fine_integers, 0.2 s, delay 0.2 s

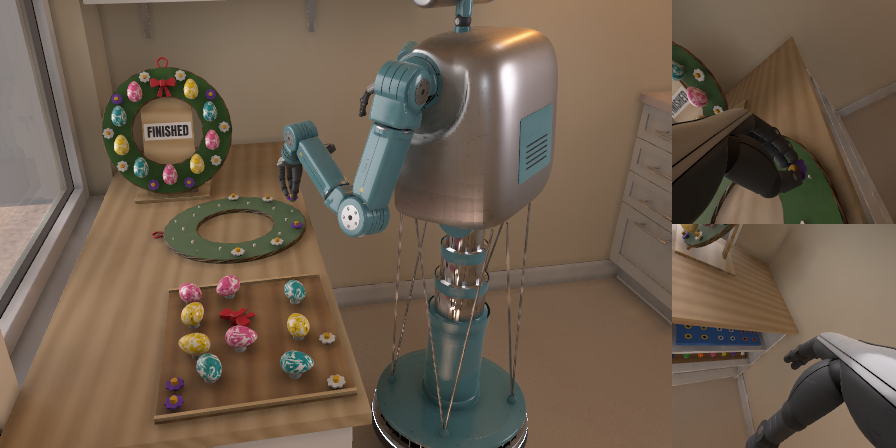R 442 -203 202, 0 0 -100, 100 0 0, 96, tips 15 -12 123, 21 106 124, 4 106 125. L 444 194 72, -1 0 -100, -94 34 1, 12, tips 15 -32 125, 24 -57 126, 6 -61 126. Base. Camera -621 1267 719, 58 -69 -44, -77 -64 -1
44227,-20270,20170,22201,22217,-10,9600,1503,-1202,12308,2122,10564,12425,404,10633,12533,44432,19399,7182,17975,-25712,-105,1245,1506,-3163,12466,2407,-5716,12550,612,-6101,12557,0,0,0

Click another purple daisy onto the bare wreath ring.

44215,-20268,20166,22204,22220,-5,9600,1500,-1198,12308,2123,10560,12426,403,10630,12534,44331,19323,6439,17982,-25785,-59,0,1589,-4126,12218,2312,-5394,12477,588,-5577,12348,1,1,0
